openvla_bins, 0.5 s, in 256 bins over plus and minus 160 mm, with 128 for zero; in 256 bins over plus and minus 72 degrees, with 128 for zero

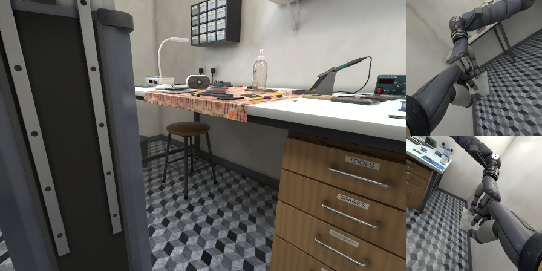R 192 60 -345, 28 85 45, 86 -43 29, 2, tips 15 34 124, 16 58 125, 6 44 74, -10 40 66, -21 39 60. L 249 49 -311, -25 96 12, 66 8 74, 1, tips 15 -35 125, 16 -58 126, 6 -44 74, -10 -40 66, -22 -39 59. Base. Camera 856, 0 -96 -29

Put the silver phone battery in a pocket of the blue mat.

128 128 128 128 128 128 0 128 128 128 128 128 128 128 128 128 128 128 128 128 128 128 128 128 128 128 128 128 0 128 128 128 128 128 128 128 128 128 128 128 128 128 128 128 173 128 128
